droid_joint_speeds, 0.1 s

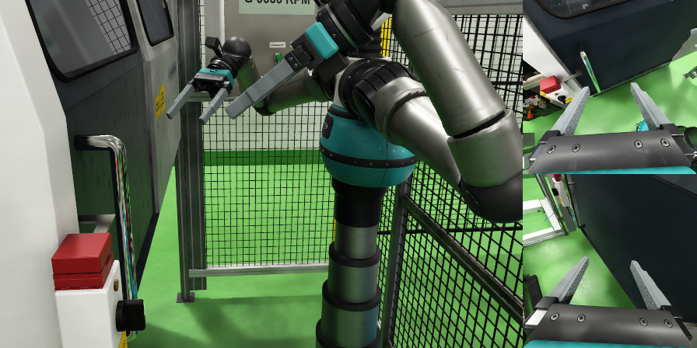R joints 47 56 -26 139 -102 70 15, 377 -60 1189, 50 66 -56, 80 -60 1, 80. L joints -35 69 95 125 -70 95 4, 276 355 1288, 72 -28 -63, -36 -93 1, 78. Torso joints 322. Camera 317 971 1392, -9 -95 -31, -100 9 1

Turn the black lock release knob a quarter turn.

[-0.52, 0.15, -0.02, 0.07, -0.18, -0.34, -0.23, 0.00, 0.05, -0.79, -0.33, 0.16, -0.46, -0.41, -0.58, 0.12, 0.000]
